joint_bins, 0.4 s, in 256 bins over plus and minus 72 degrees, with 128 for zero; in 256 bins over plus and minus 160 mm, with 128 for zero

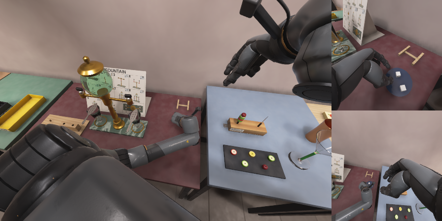R joints 85 55 -51 135 73 -87 99, 445 50 524, -4 31 -95, 100 9 -1, 24, tips 17 26 124, 25 67 125, 6 67 125, -13 41 67. L joints 10 13 -34 81 -26 -80 141, 578 207 49, 52 -11 -85, -3 -99 11, 15, tips 17 -25 123, 25 -68 125, 6 -44 75, -13 -40 66. Torso joints 706. Camera 114 41 735, 53 33 -78, 53 -85 0

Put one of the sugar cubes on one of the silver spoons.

128 128 128 128 128 128 128 64 128 128 128 128 128 128 128 128 128 128 128 128 127 128 128 129 128 128 128 38 128 128 128 128 128 128 128 128 128 128 128 128 128
